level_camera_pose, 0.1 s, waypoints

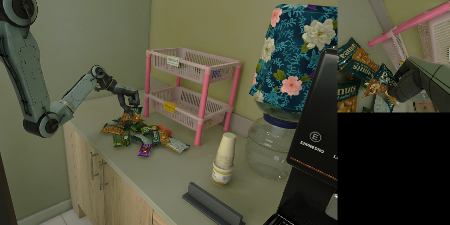R -139 512 1130, 41 86 -31, 76 -14 63, 0, tips 21 41 148, 22 65 149, 8 54 75, -13 52 68. Base. Camera 632, 3 40 91, 100 -8 0
R465628532541586469576486563000t500500500i500500500m500500500r500500500 B500500500

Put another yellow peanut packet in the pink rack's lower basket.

R467624534549582469568487573000t499502500i500498500m500499503r500499502 B500500499
